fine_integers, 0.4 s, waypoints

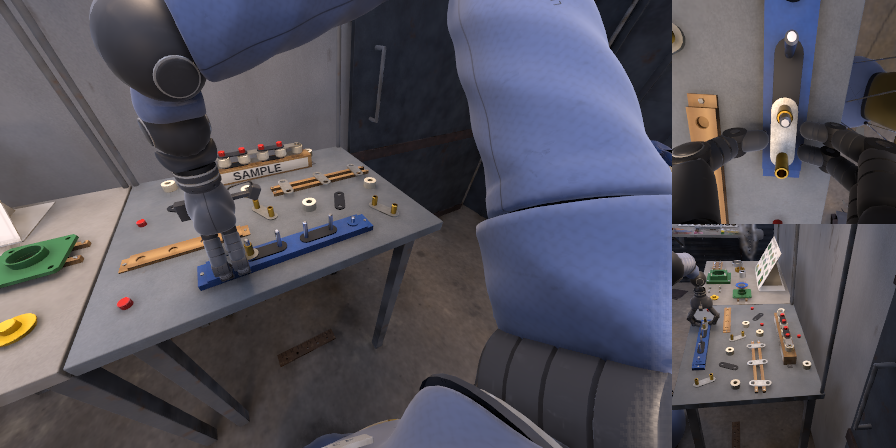R 505 17 30, 0 0 -100, -100 -2 0, 34, tips 0 -29 159, 15 28 161, -15 27 160. Base. Camera 132 -40 385, 69 -33 -64, -43 -90 0
50534,1660,2999,-22354,22000,-21,3448,0,-2943,15903,1517,2777,16056,-1517,2733,16042,0,0,0

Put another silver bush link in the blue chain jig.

51887,902,7570,-21335,22979,23,3525,0,-3003,15887,1517,2739,16047,-1517,2761,16035,7,9,8
